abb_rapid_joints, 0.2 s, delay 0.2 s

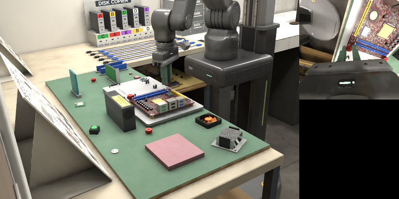R joints -24 36 117 0 27 -92, 391 75 73, 0 0 -100, 90 44 0, 18. Torso joints 483. Base. Camera 966 997 483, -43 -80 -41, -87 50 -6
MoveAbsJ [-23.9,36.1,116.7,-0.1,27.3,-91.9], vmax, fine, tool0;
g_MoveTo 18.0;
Set_torso [482.5];
Set_base [0.0,0.0,0.0];

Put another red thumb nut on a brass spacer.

MoveAbsJ [-23.9,37.8,116.8,-0.2,25.4,-91.8], vmax, fine, tool0;
g_MoveTo 0.0;
Set_base [0.0,0.1,0.0];
